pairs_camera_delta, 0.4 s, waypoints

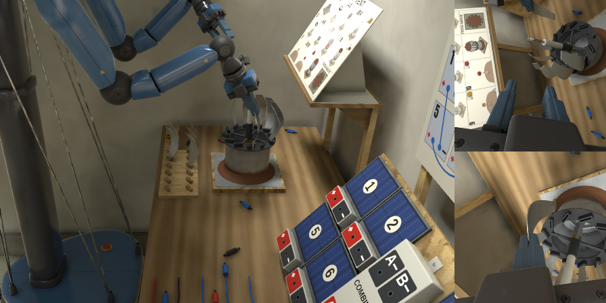R 86 -127 1427, 45 76 47, -88 28 38, 0. L -4 -388 1600, 53 82 -22, -53 52 67, 38. Base. Camera 893, 4 -87 -49

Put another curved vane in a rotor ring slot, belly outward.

R: position x=+35 y=-22 z=+52 rotation rx=+0.0 ry=+3.5 rz=+1.5 | L: position x=+0 y=+0 z=+0 | base forward=+0 left=+0 turn_left=+0.0
